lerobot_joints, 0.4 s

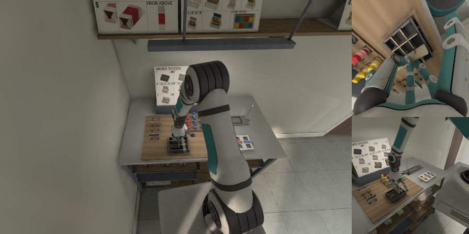R joints -8 42 113 0 25 -75, 531 65 119, 0 0 -100, 12 99 0, 3, tips 0 -8 146, 98 -32 141, 6 8 147, -6 8 147, -97 -32 141. Torso joints 869. Base. Camera 19 174 961, 63 -11 -76, -17 -99 0
{"j1.pos": -7.8, "j2.pos": 42.2, "j3.pos": 112.7, "j4.pos": -0.3, "j5.pos": 25.0, "j6.pos": -74.9, "grip.pos": 2, "thumb_x.pos": 0.0, "thumb_y.pos": -7.9, "thumb_z.pos": 145.8, "index_x.pos": 98.0, "index_y.pos": -31.5, "index_z.pos": 140.6, "middle_x.pos": 6.4, "middle_y.pos": 7.6, "middle_z.pos": 147.4, "ring_x.pos": -6.4, "ring_y.pos": 7.6, "ring_z.pos": 147.4, "little_x.pos": -97.2, "little_y.pos": -31.9, "little_z.pos": 140.5, "t1.pos": 868.8, "forward.pos": 0.0, "left.pos": 0.0, "turn_left.pos": 0.0}

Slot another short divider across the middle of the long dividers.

{"j1.pos": -8.0, "j2.pos": 44.3, "j3.pos": 111.6, "j4.pos": -1.0, "j5.pos": 24.1, "j6.pos": -73.9, "grip.pos": 0, "thumb_x.pos": 0.0, "thumb_y.pos": -4.8, "thumb_z.pos": 143.7, "index_x.pos": 97.7, "index_y.pos": -31.5, "index_z.pos": 140.0, "middle_x.pos": 1.7, "middle_y.pos": 2.7, "middle_z.pos": 144.0, "ring_x.pos": -1.7, "ring_y.pos": 2.8, "ring_z.pos": 144.0, "little_x.pos": -97.1, "little_y.pos": -31.9, "little_z.pos": 140.5, "t1.pos": 868.8, "forward.pos": 0.0, "left.pos": 0.0, "turn_left.pos": 0.0}
